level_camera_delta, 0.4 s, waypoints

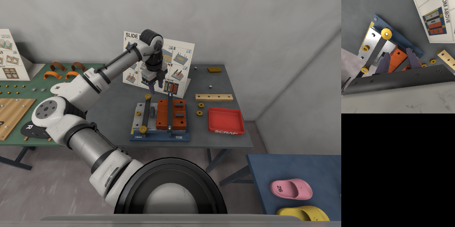R -67 464 481, -1 100 1, 65 0 76, 45. Base. Head 0 54. Camera 606, 0 81 58, 100 0 0

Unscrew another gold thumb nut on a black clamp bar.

R451503509499552500500 B500500500 E499500
